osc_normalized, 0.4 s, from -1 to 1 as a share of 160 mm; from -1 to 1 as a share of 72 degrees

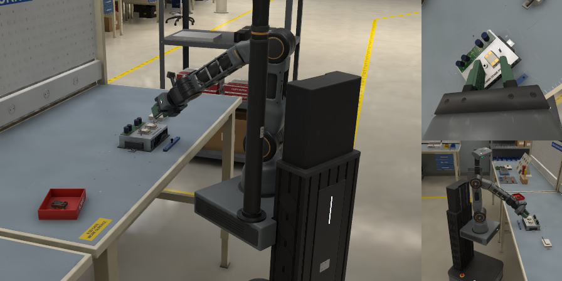R 447 137 116, 79 8 -61, -3 -98 -17, 32. Base. Camera -1056 1195 700, 71 -61 -35, -65 -76 1

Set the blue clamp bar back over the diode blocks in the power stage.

[-0.158, -0.045, -0.026, 0.112, 0.234, -0.313, 0.32, 0.000, 0.000, 0.000]
